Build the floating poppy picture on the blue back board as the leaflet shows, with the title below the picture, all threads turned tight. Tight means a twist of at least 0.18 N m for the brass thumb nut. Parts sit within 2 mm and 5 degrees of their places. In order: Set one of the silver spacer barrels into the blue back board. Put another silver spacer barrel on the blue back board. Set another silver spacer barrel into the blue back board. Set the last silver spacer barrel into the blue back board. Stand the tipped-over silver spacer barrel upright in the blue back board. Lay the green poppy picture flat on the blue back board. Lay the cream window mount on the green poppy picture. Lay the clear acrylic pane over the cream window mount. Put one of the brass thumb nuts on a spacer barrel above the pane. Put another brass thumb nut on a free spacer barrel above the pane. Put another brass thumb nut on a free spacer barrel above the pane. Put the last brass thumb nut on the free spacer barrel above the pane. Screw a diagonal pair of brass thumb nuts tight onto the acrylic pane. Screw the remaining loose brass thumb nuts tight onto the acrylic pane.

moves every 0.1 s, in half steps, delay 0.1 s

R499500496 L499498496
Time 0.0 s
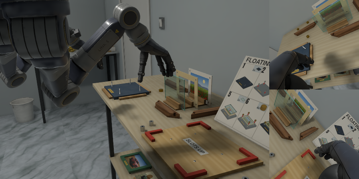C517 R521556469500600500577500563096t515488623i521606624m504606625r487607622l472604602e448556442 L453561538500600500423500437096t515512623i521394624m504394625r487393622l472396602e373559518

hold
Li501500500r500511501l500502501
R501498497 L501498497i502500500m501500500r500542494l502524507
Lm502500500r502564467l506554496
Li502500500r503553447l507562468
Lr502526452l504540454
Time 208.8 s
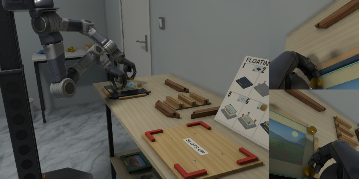C517 R479603602500600500600500501013t511533623i524564625m505558623r490543556l478542551e419583537 L492602656500600501412500452017t517467623i523436625m505435624r490460563l479461557e421522699

L497500497500568500500t496480492i498512496m501511496r500500497l500500498e472464528
L496500495498570501500t494478491i498514496m500512496l500499498
L495500498498566501500t494477491m500514495r500499497l500499498e497444508
L494500500498560501500t492478491m500515494l500499498
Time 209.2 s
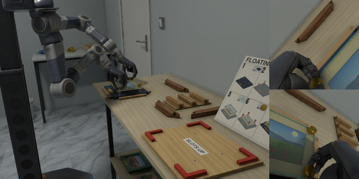C517 R479603602500600500600500501013t511533623i524564625m505558623r490543556l478542551e420583537 L492602655500600501400500500014t521465623i523437624m506435625r491460559l479460554e415515705

L497498503499538498500i498508497m501516493l500499498
Lt492479491i498509497m500520491r499499499
L499498509500502500500t492479491i499506498r499499499l500499499
hold
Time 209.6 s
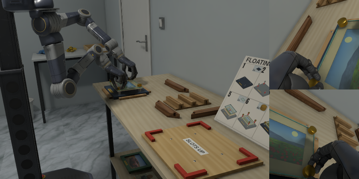C517 R479603602500600500600500501013t512534623i524565625m505558623r490543556l478542551e420583537 L492603654500600500404500529009t520462622i523443623m506434625r490459557l478459552e417506704

Lt491480490r500499499
hold
Lt490480491i499504499m500520491r500499499e492520507
L500498506e475550518
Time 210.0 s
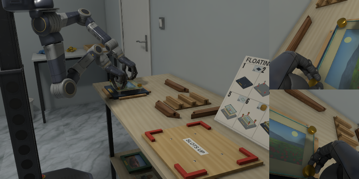C517 R479603602500600500600500501013t512534623i524565625m505558623r490543556l478542551e420583537 L492603654500600499404500529008t520462622i523444623m506435625r490458556l478458551e417506703

Ri496477491m500498500 Lt489480491e462570523
Le458580518
Ri496478492 Li500499500e461582509
Ri495476491m500497499 Li499504498m498518492e461586500
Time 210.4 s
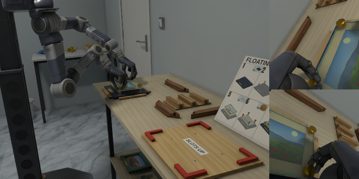C517 R479603602500600500600500501013t512534623i525565626m505559624r490543556l478542551e420583537 L492602654500600499404500530006t517462622i522447622m508435625r490457556l478458551e410520707

Ri495478492 Le463586493
Le466586483
Ri498476490 Le469584475
Rt515524489i499477491m500495497 Li500501500m498519491e472582466
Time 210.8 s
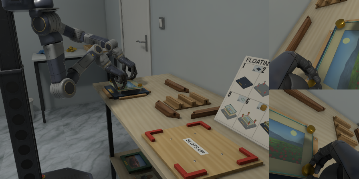C517 R479602602500600500600500501011t515535623i521566626m505557623r490543556l478542551e420583537 L492602654500600499404500529005t517462622i521450621m508435625r490457556l478458551e402538706

Le475578458
Le479572452
Le484568448
Rt513524489i497476491 Le489562444
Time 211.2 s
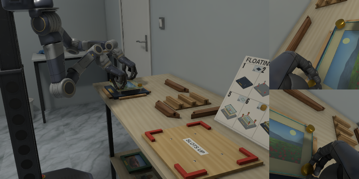C517 R479603601500600500600500500009t516535623i523566626m505552620r490543556l478542551e419583537 L492602654500600499404500529005t516463622i522450621m507436625r490457556l478458551e397556697

L502496510502500499500e492556441
Le496548439
Rt512523489i498479492 L501498513
Rt512524489i499477491 Le501508487
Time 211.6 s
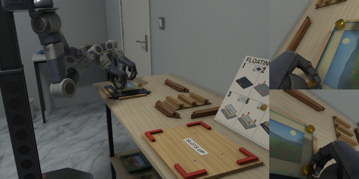C517 R479603601500600500600500500009t515535623i522566626m505552620r490543556l478542551e420583537 L492602654500600500405500530004t516463622i522450621m507436625r490457556l478458551e394568684

hold
Rt512523490
Ri497478492
Rt508516494i497484495 L501498515t496486494m499513494
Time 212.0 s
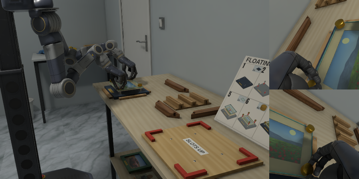C517 R479603601500600500600500500009t516535623i524566626m505552620r490543556l478542551e420583537 L492602654500600500405500530004t516463622i521450621m507436625r490457556l478458551e394569682

R495498510t502505499i499495499 L503496520t498496499m500504499
R495494508t500499500i500501500m500501500 L503492525500496500500t500501500i500499500m500499500
R495486508t501498500i501502500m500503500 L502484523t499502500i500497500m500498500
R497480508500490500500t501497499i500502499m500504500 L502474521502494499500t497503499i500496500m499497499
